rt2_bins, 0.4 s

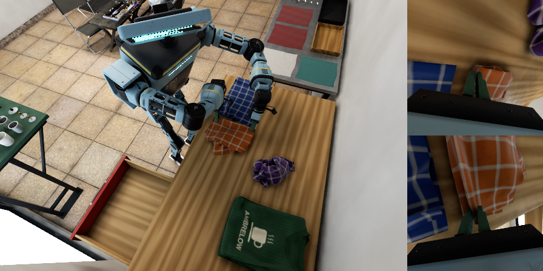R 351 37 833, 25 -36 -90, 25 -87 42, 12. L 559 99 836, 11 -41 -91, 25 -87 42, 4. Base. Camera 769 -540 1852, -35 37 -86, 78 62 -5

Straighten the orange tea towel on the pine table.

0 128 130 125 127 128 128 241 128 130 126 127 128 129 251 128 128 128
